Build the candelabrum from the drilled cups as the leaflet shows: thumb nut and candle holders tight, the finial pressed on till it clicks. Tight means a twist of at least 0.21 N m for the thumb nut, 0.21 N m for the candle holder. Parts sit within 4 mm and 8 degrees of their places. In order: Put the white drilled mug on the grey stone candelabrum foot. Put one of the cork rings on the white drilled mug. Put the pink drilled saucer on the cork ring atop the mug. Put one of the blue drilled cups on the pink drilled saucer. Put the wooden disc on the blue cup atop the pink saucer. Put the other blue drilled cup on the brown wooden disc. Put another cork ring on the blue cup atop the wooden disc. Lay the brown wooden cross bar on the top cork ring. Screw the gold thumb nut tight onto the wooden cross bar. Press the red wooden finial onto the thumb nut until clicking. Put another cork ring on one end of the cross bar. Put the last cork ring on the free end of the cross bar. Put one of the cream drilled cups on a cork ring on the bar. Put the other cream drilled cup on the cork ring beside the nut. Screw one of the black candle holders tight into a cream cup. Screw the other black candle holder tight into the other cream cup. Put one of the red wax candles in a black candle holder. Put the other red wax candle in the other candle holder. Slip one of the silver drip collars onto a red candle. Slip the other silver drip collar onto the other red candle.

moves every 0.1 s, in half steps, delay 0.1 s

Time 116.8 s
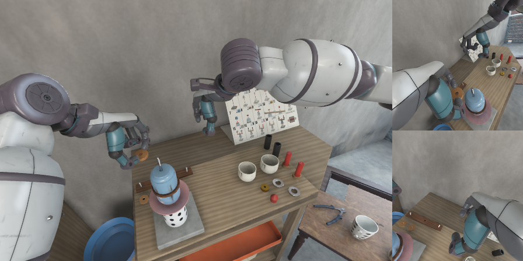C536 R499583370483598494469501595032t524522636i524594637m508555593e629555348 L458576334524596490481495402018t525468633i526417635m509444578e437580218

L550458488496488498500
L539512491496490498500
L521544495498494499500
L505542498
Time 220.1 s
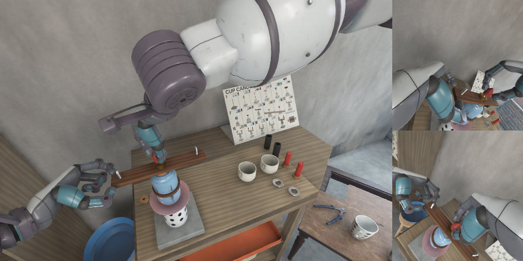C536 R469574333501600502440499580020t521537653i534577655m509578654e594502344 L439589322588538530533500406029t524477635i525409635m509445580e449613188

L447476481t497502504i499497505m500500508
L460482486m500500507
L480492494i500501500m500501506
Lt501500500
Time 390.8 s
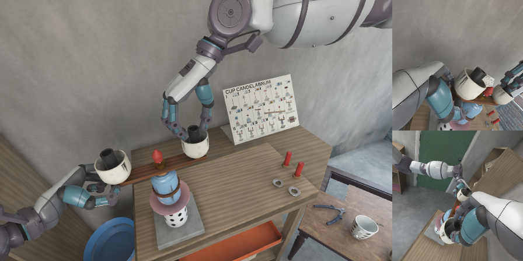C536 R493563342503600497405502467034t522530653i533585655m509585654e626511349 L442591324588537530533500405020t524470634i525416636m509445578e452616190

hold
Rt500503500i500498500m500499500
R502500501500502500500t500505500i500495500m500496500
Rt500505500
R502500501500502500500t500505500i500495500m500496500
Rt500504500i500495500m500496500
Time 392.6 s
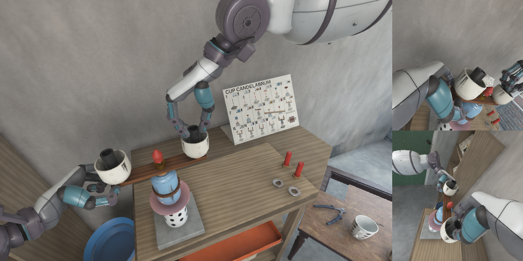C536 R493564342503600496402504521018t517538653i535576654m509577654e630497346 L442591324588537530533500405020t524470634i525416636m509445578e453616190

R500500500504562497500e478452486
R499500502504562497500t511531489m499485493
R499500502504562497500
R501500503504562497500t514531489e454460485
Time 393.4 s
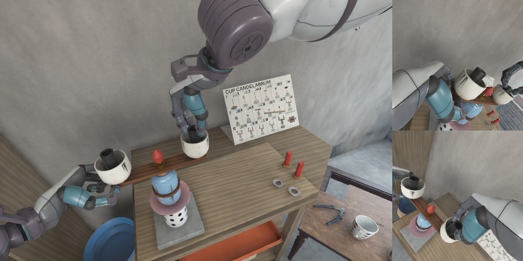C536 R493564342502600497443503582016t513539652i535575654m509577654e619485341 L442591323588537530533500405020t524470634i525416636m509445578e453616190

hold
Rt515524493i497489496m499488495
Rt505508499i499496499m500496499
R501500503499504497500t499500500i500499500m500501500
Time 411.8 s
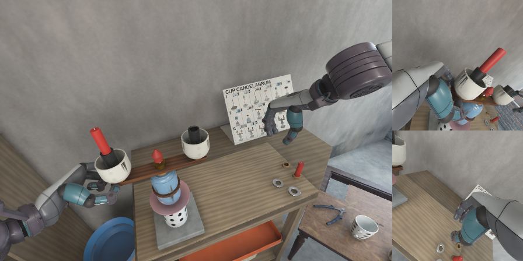C536 R563595363500600500454500589032t522532653i534585654m509585654e691522329 L442591324589537528530500405020t524470633i525416635m509445578e452615192

R583576526
R583578526
R583578524
R583576524
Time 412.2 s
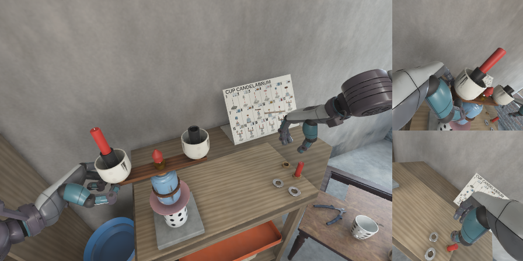C536 R580611368500600500455500589032t522532653i534585654m509585654e704530319 L442591324589537528530500405020t524470633i525416635m509445578e452615192

R578572523500500500500
R560556519
R539538512
R519518508
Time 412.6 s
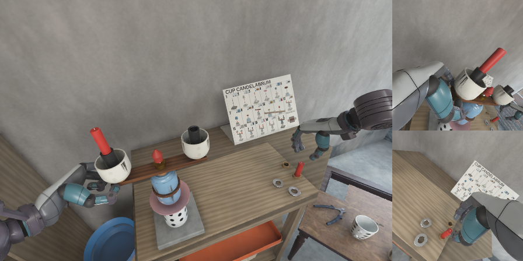C536 R594623371500600499454501589032t522532653i534585654m509585654e710533313 L442591324589537528530500405020t524470633i525416635m509445578e452615192

hold
hold
hold
R494512499
R488528498
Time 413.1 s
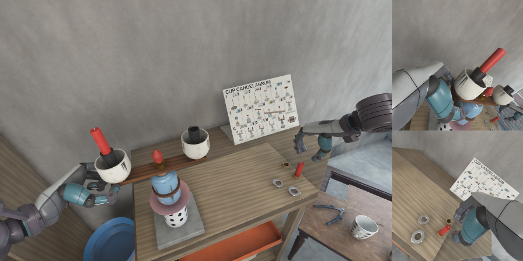C536 R596625372500600500455500589032t522532653i534585654m509585654e711534312 L442591324589537528530500405020t524470633i525416635m509445578e452615192

R486546497
R487554500
R492556498
R496550500
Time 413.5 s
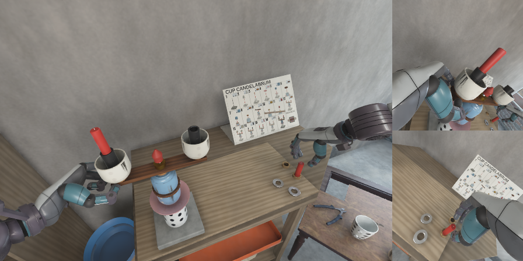C536 R593635372500600500455500589032t522532653i534585654m509585654e706535317 L442591324589537528530500405020t524470633i525416635m509445578e452615192

R500536500
R500524500
R500510500500500500500
hold
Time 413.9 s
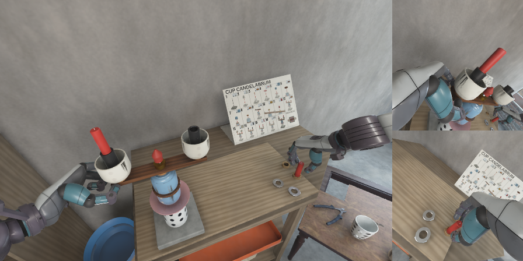C536 R593642372500600500455500589032t522532653i534585654m509585654e704536318 L442591324589537528530500405020t524470633i525416635m509445578e452615192

hold
Rt500502500i500499500m500499500
Rt500505500i500495500m500495500
Rt500505500
Rt500505500i500495500m500495500
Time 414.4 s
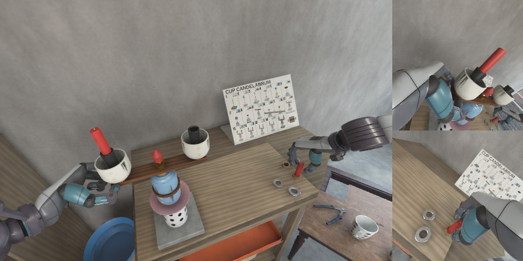C536 R593642372500600500455500589025t522535653i534581655m509581654e704536318 L442591324589537528530500405020t524470633i525416635m509445578e452615192

Rt500504500i500495500m500495500
Rt500504500i500495500m500495500
Rt499504500i500495500m500495500
Rt499505500i500495500m500495500
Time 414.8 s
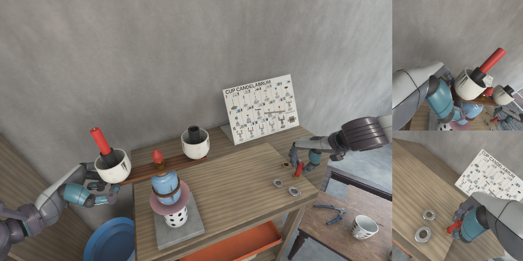C536 R593642372500600500455500589016t522540653i534576655m509576654e704536318 L442591324589537528530500405020t524470633i525416635m509445578e452615192

Rt499500500i500497500m500495500
Ri499500500m500495500
Rt501504499i499498499m500499499
Rt501510498i499496499m500499499
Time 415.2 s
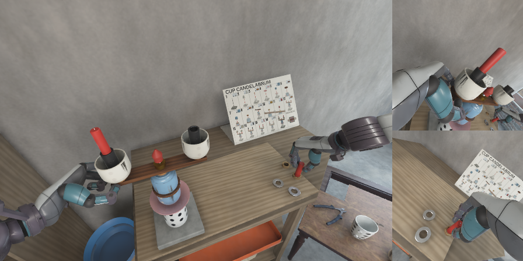C536 R593642372500600500455500589013t521539654i534574655m509571655e704536318 L442591324589537528530500405020t524470633i525416635m509445578e452615192

Rt501512497i500495499
R500498500m500497498
R500488500i499494498
R500478500m500496498
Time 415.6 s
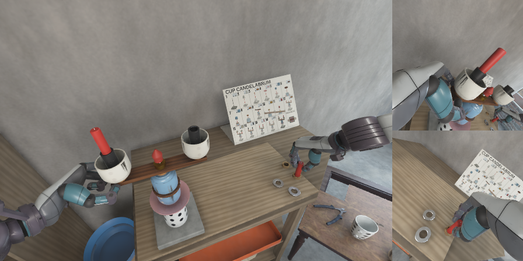C536 R593641372501600500455500589010t521543653i534574655m509572654e704536318 L442591324589537528530500405020t524470633i525416635m509445578e452615192

R500470500
R500470500
R499480502t501510497i499494498
hold
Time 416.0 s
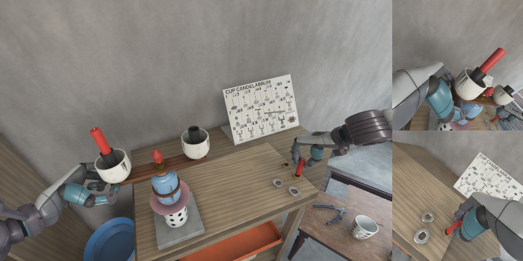C536 R593636372500600500455500589010t521542653i534574655m509572654e706535317 L442591324589537528530500405020t524470633i525416635m509445578e452615192

Rt502510497
R500500500i499493498m499496498
R500498500t502511497
R500484500m499495498
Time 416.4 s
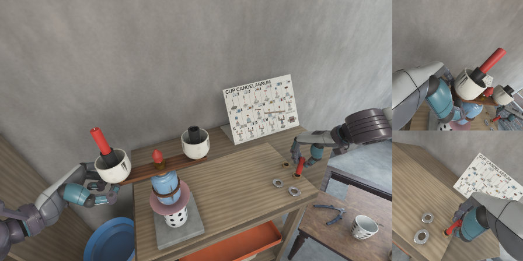C536 R593635372500600500455501589009t521543653i535574655m509572654e706535316 L442591324589537528530500405020t524470633i525416635m509445578e452615192

R500464500i498493498m500496499
R500434500
R498410499501498498500t502511497
R491394500i498492498
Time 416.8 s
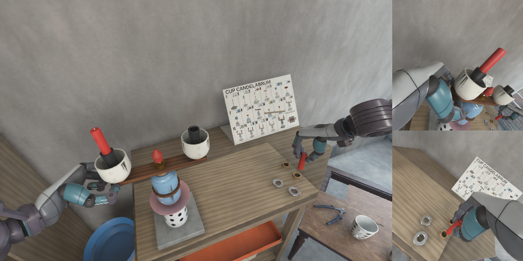C536 R593626372500600500454500589009t521543653i534574655m509571654e708534314 L442591325589537528530500405020t524470633i525416635m509445578e452615192

R482392495
R463398489498500499500
R446408483e471476530
R427422479e452468547
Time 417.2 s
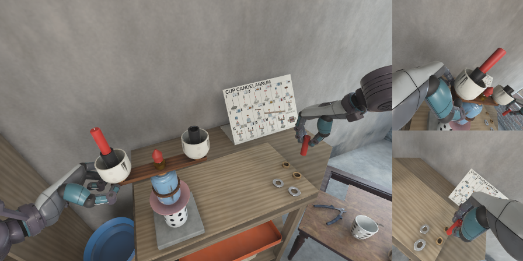C536 R587603370501600500454501589009t521543653i534574655m509571654e708531314 L442591324589537528530500405020t524470633i525416635m509445578e452615192

R416430475e439464556
R411440471e431462558
R409438472
R409440472
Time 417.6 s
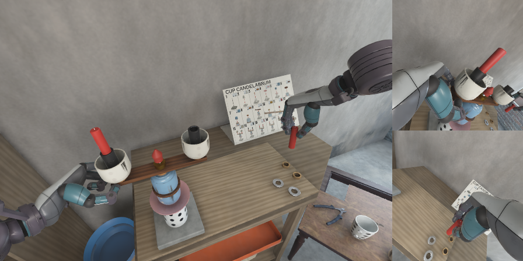C536 R569589365501600500454501589009t521543653i534574655m509571654e695523325 L442591325589537528530500405020t524470633i525416635m509445578e452614192

R410442473
R410440473e416456548
R410440473e411452543
R409440472e411452539
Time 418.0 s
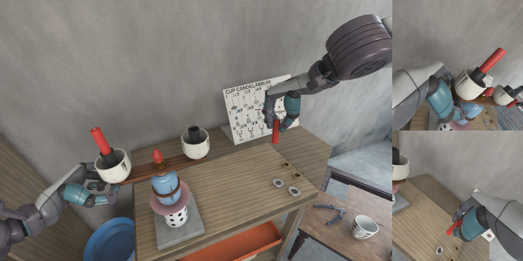C536 R551577359501600499454501589009t521543653i534574655m509571654e678515336 L442591324589537528530500405020t524470633i525416635m509445578e452615192

R409438472e410452533
R409440472499500502500e408452528
R410440473e408454524
R410438473e406454518
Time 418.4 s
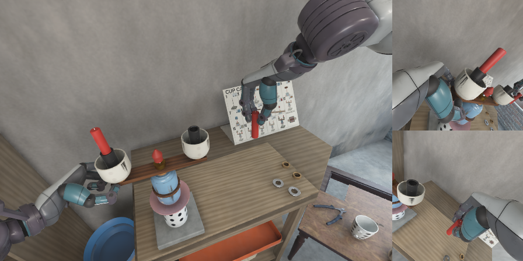C536 R532565354501600499454501589009t521543653i534574655m509571654e660505342 L442591325589537528530500405020t524470633i525416635m509445578e452615192

R410440473i498491497e402454514
R409438472e405452508
R410442473e405456504
R410438473502500501500e405458499
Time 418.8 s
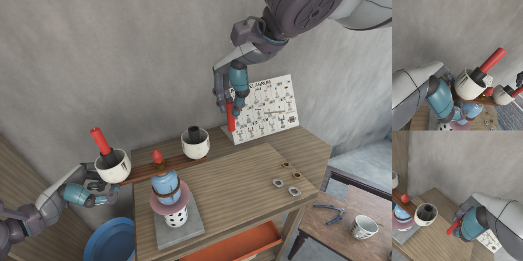C536 R516554349501600499454502589009t521543653i534574655m509571654e645498344 L442591324589537528530500405020t524470633i525416635m509445578e452615192

R410438473e407460496
R413448472e407462491
R418454475e417468490
R446484483e445484493
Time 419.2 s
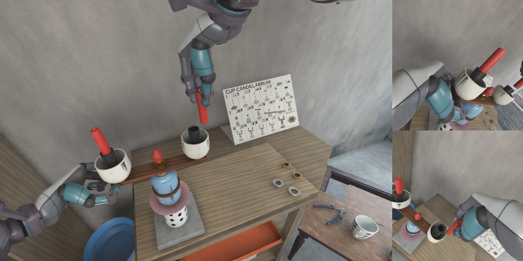C536 R498542343501600499454501589009t521543653i534574655m509571654e626490343 L442591325589537528530500405020t524470633i525416635m509445578e452615192

R479518493
R499520502
R503510504
hold
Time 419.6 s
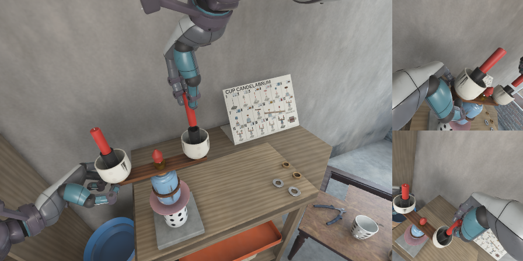C536 R493543342501600499454501589009t521543653i534574655m509571654e618489343 L442591325588537528530500405020t524470633i525416635m509445578e452615192

hold
hold
hold
R503504499501502503500
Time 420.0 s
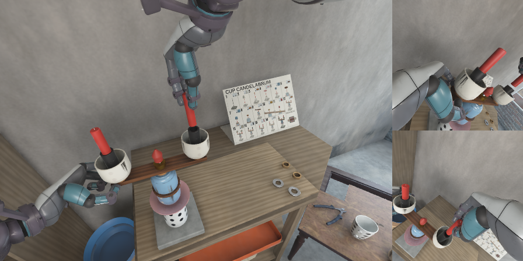C536 R493543342500600499454501589009t521543653i534574655m509571654e618489343 L442591324589537528530500405020t524470633i525416635m509445578e452615192

R504506497
R505510496503500504500
R503510495503500504500
R502514496503500504500
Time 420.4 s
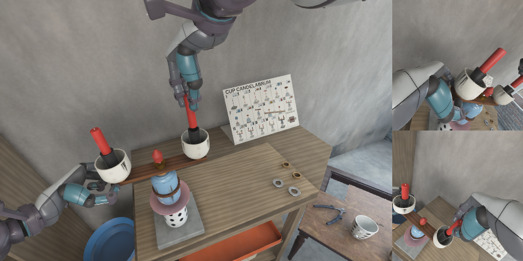C536 R494545341498600501454498589009t521543653i534574655m509571654e620490343 L442591324589537528530500405020t524470633i525416635m509445578e452615192

R501512498
R501512498
R500508500
hold
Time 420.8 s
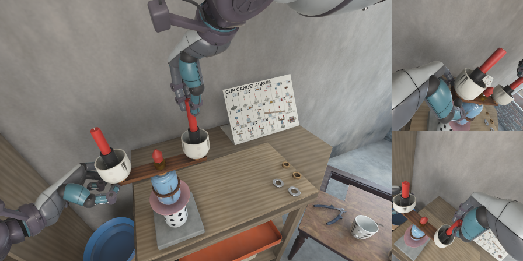C536 R494547341497600502454497589009t521543653i534574655m509571654e620491344 L442591325589537528530500405020t524470633i525416635m509445578e452615192

hold
hold
R501510498502500501500
R501520498503500504500
R503524499
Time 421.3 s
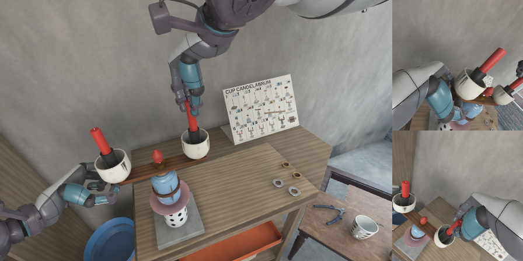C536 R494548341497600502454497589009t521543653i534574655m509571654e620491344 L442591324589537528530500405020t524470633i525416635m509445578e452615192

R502518501e502504501
R500510500
R500504500
hold
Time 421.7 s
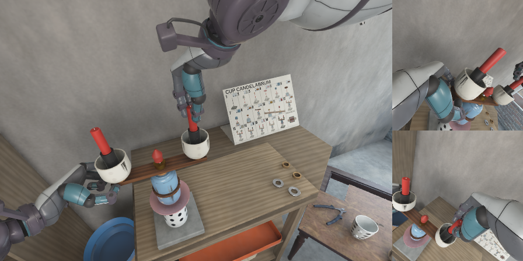C536 R494551341495600503455495589009t521543653i534574655m509571654e621493344 L442591325589537528530500405020t524470633i525416635m509445578e452615192

hold
Rt500505499i499495499m500499500
Rt500501500i500500501m500499500
Rt500499500i500501500m500501500
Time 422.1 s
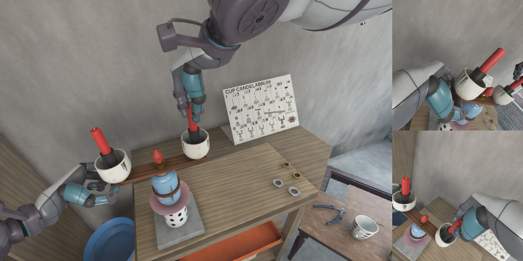C536 R494552341496600503455495589009t521543653i534574655m509571654e621493344 L442591324589537528530500405020t524470633i525416635m509445578e452615192

hold
Rt500499500i500501499m500502500
R500500500t500499500m500502500
R498490499t500495500i499505500m500506500
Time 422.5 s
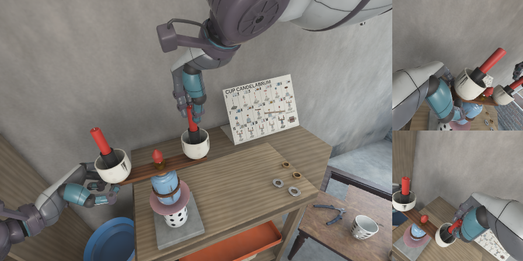C536 R494552341496600503455495589013t520541653i534576655m509572654e621493344 L442591324589537528530500405020t524470633i525416635m509445578e452615192

R498476499t501491499i499509499m500511500
R501456498t501491500i500509499m500511500 Li502511496
R503444499t501495500i500505499
R503448499m500502500e503474490
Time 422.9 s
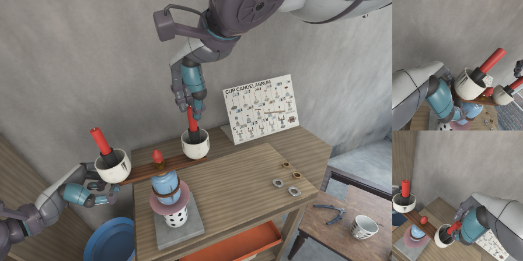C536 R494547341496600503455496589029t521533653i533583655m509582654e621491344 L442591325589537528530500405020t524470633i525416635m509445578e452615192

R501464498e502478492
R501482498
hold
hold
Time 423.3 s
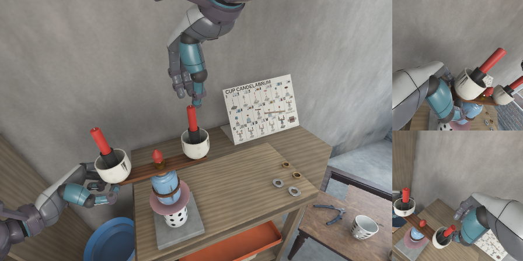C536 R495539340495600503455495589032t521532653i533585654m509584654e622487342 L442591324589537528530500405020t524470633i526416635m509445578e452615192

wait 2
Rt500495501i500506502m500496498
Rt500482503i497521504m498481484
Rt500468502i494531502m499472462
Rt501465499i491535497m500477449
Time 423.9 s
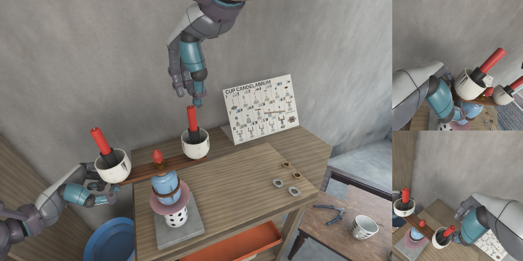C536 R495539340496600503455496589038t521526655i533593657m508577650e622487343 L442591324589537528530500405020t524470633i526416635m509445578e452615192

Rt500471496i491525495m502490458
Rm501497480
Rm500499493
Rm500500496
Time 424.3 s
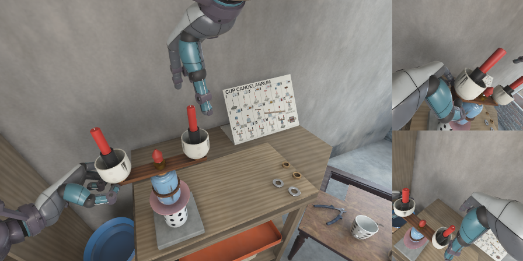C536 R495539340496600503455496589082t521489653i523627654m509555597e622487343 L442591324589537528530500405020t524470633i526416635m509445578e452615192

hold
hold
R510514503500502500500t500509502i499496501
R523530508499504502500t500512502i499493501
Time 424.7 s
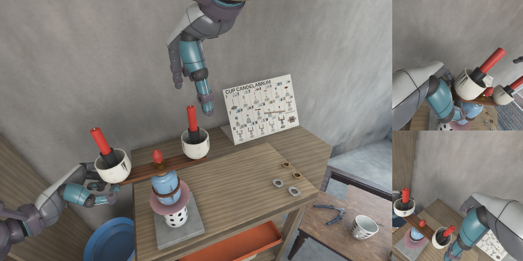C536 R495539340496600503454496589084t521486652i522627654m509555593e622487343 L442591324589537528530500405020t524470633i526416635m509445578e452615192

R544556515497508505500t500514501i500490501
R562574519496510507500t500512500i500492499e564540511
R570590521496512507500t500510500i500494499
R571588520498512508500t500510500i500494499
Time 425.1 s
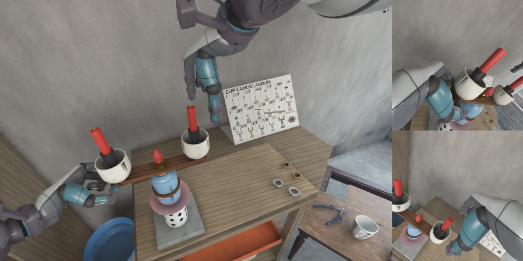C536 R502549343493600502459495591063t522501653i522615656m509555593e630493344 L442591324589537528530500405020t524470633i526416635m509445578e452615192

R571592520496512507500t500509498i500492500
R573590521496512507500t501510492i500490496e574554501
R573592521496512507500t502510486i501490491e574548497
R573590521496512507500t502508485i501493490
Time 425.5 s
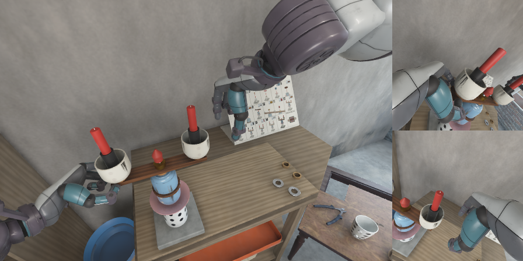C536 R517568347488599501467495594046t522514651i521605654m509555593e645505346 L442591325589537528530500405020t524470633i526416635m509445578e452615192

R571592520496512507500i501496492
R570592521496514507500i501496492
R570590521498512508500t499500499i501497494e570552483
R573590521499512506500e568546479
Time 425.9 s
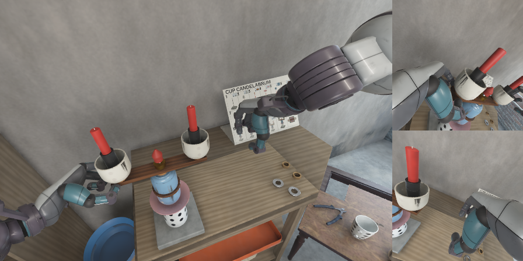C536 R533589351482598500477496597033t524522636i523595641m509555593e663519343 L442591325589537528530500405020t524470633i526416635m509445578e452615192

R574590519497512505500e570546476
R573592521496514507500e566548474
R572592522496514507500t501500500e562546472
R571594520498512508500e562544469
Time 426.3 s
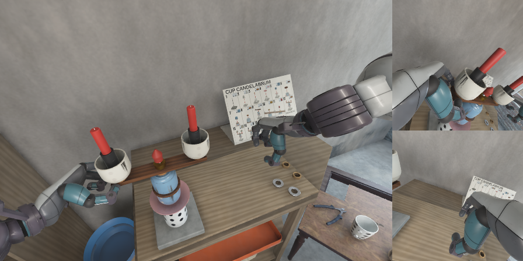C536 R548607355477597500486497599032t523522636i524595638m509555593e677528338 L442591325589537528530500405020t524470633i526416635m509445578e452615192

R571590520498512508500e560538468
R572590518498512508500e554536467
R574592519496512507500e551532468
R571588520498512508500e544528469
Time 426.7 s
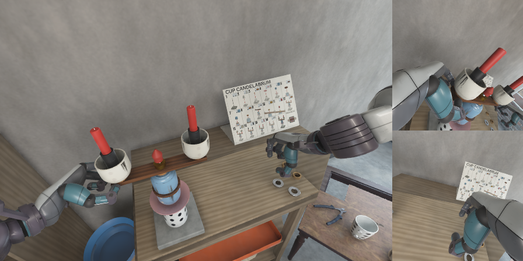C536 R560624359473596500494498600032t524522637i524595638m509555593e686534333 L442591324589537528530500405020t524470633i526416635m509445578e452615192

R570590521496512507500e540524472
R565584519498512508500e531522476
R552566514499510506500
R536544508498506504500
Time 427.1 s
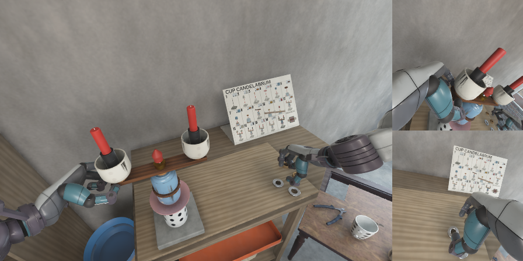C536 R574641363468595501502500600032t524522637i524595638m509555593e694539327 L442591325589537528530500405020t524470633i526416635m509445578e452615192

R517520507499504502500
hold
hold
hold
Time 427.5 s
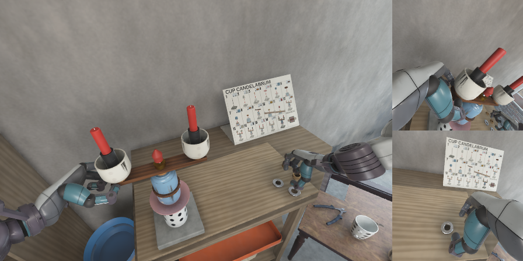C536 R579648364466594501505501600032t524522637i524595638m509555593e696541325 L442591325589537528530500405020t524470633i526416635m509445578e452615192

hold
hold
R490510502
R478520502
R469534504
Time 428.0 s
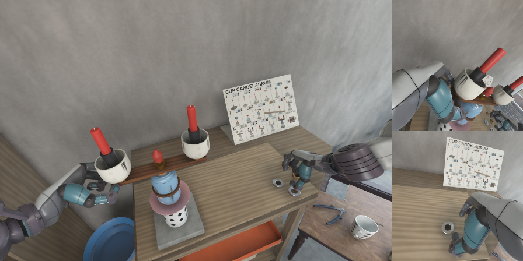C536 R577649364467594501505500600032t524522637i524595638m509555593e693542327 L442591324589537528530500405020t524470633i526415635m509445578e452615192

R466542504
R474546502
R483538502e467514519
R491528500
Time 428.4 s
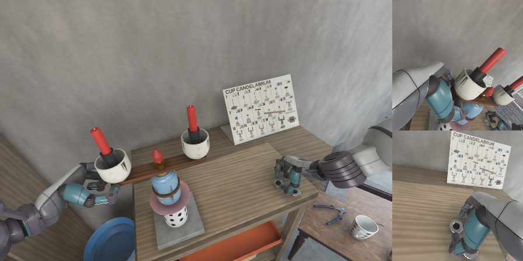C536 R572658365467594501505501600032t524522637i524595638m509555593e685546332 L442591325589537528530500405020t524470633i526416635m509445578e452615192

R494516499
R498508499
hold
hold
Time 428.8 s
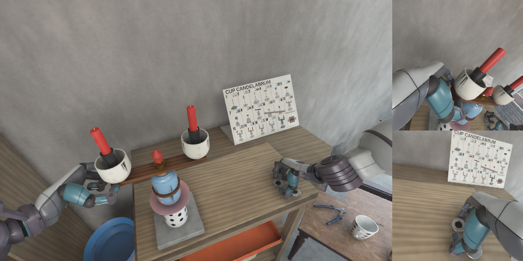C536 R571659365467594502506500600032t524522636i524594638m509555593e684546333 L442591324589537528530500405020t524470633i526415635m509445578e452615192

Rt500502497i501498497
Rt500505497i501495497
hold
Ri500496500
Rt500502500i500495500
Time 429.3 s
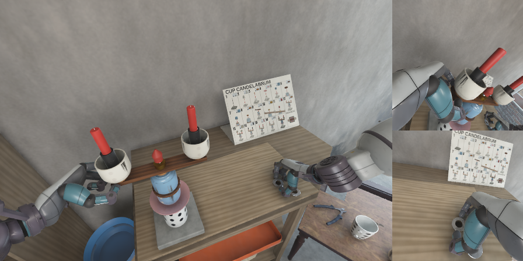C536 R571660365467594502505500600025t524526633i525590635m509555593e683547333 L442591324589537528530500405020t524470633i526416635m509445578e452615192

hold
Rt500504500i500495500
Rt500504500i500495500
Rt501500500i500499500
Rt500501499i500498499m500500499
